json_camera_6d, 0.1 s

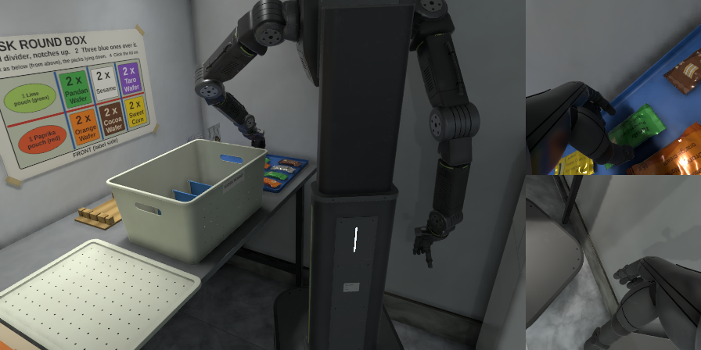R 526 274 1171, 4 98 21, -2 -21 98, 81, tips 13 -10 103, 18 89 104, 3 90 105, -11 90 102, -24 88 86. L -14 -94 1583, 4 91 40, -46 37 -81, 31, tips 12 -9 104, 13 -69 105, 5 -37 63, -9 -34 56, -18 -33 50. Base. Camera 1317, -3 -91 -41
{"right": {"position": [0.526, 0.274, 1.171], "rotation": [-0.999, 0.040, -0.013, -0.021, -0.206, 0.978], "gripper": 0.081, "thumb": [0.013, -0.010, 0.103], "index": [0.018, 0.089, 0.104], "middle": [0.003, 0.090, 0.105], "ring": [-0.011, 0.090, 0.102], "little": [-0.024, 0.088, 0.086]}, "left": {"position": [-0.014, -0.094, 1.583], "rotation": [0.887, 0.152, -0.435, -0.459, 0.374, -0.806], "gripper": 0.031, "thumb": [0.012, -0.009, 0.104], "index": [0.013, -0.069, 0.105], "middle": [0.005, -0.037, 0.063], "ring": [-0.009, -0.034, 0.056], "little": [-0.018, -0.033, 0.050]}, "base": [0.000, 0.000, 0.000]}

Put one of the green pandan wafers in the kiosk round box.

{"right": {"position": [0.526, 0.274, 1.171], "rotation": [-0.999, 0.041, -0.013, -0.021, -0.207, 0.978], "gripper": 0.081, "thumb": [0.013, -0.010, 0.103], "index": [0.018, 0.089, 0.104], "middle": [0.003, 0.090, 0.105], "ring": [-0.011, 0.090, 0.102], "little": [-0.024, 0.088, 0.086]}, "left": {"position": [-0.014, -0.074, 1.593], "rotation": [0.888, 0.157, -0.432, -0.458, 0.378, -0.805], "gripper": 0.031, "thumb": [0.012, -0.009, 0.104], "index": [0.013, -0.070, 0.105], "middle": [0.005, -0.037, 0.063], "ring": [-0.009, -0.034, 0.055], "little": [-0.018, -0.033, 0.051]}, "base": [0.000, 0.000, 0.000]}
